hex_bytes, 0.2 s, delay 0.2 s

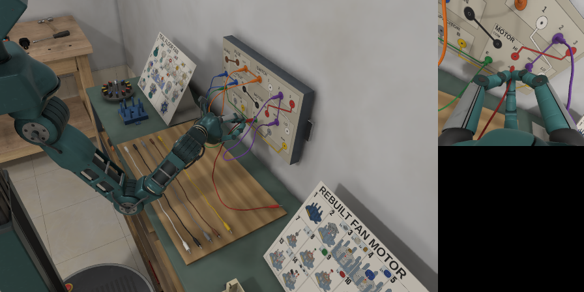R 81 647 913, 85 12 51, 52 -8 -85, 2, tips 0 -9 152, 8 4 152, -9 5 153. Base. Camera 1766, 1 63 77, 100 -2 0

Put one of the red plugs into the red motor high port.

807804838800800800FF7800800800800800800800800800800800800
